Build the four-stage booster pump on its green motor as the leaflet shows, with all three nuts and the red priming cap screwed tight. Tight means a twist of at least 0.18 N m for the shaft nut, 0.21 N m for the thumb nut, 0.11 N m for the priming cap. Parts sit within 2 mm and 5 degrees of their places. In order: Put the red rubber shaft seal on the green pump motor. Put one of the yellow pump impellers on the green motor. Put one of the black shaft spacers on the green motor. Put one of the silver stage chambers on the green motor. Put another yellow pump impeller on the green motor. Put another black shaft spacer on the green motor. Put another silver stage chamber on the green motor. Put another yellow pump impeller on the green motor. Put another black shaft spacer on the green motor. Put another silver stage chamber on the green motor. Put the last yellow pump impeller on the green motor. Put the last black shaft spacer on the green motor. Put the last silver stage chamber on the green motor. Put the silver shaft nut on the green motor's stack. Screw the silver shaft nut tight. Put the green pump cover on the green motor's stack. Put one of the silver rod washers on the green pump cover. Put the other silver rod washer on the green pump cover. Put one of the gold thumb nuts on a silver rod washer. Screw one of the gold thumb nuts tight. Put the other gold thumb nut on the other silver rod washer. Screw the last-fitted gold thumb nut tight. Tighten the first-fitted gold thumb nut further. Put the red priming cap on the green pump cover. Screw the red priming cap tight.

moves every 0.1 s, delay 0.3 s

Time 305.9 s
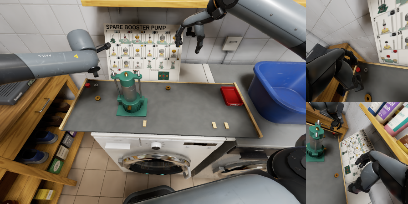C551 R534572374501600500427500568067t516505624i527588625m506589625r487541567e609550294 L423610380500600499569499427018t518478608i526430609m506456575r487460567e396542283 E488552

L496531503501499501500
L500520500
L501509500
hold
L500500499
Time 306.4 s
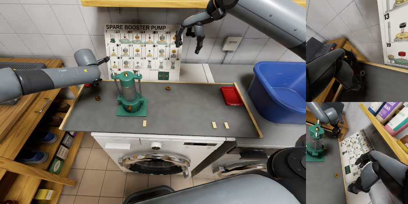C551 R534572374501600500427500568067t516505624i527588625m506589625r487541567e609550294 L415631386500600500573500432018t518478608i526430609m506456575r487460567e401553288 E488552

hold
L500503499
L500508499
L500511499
L500510499
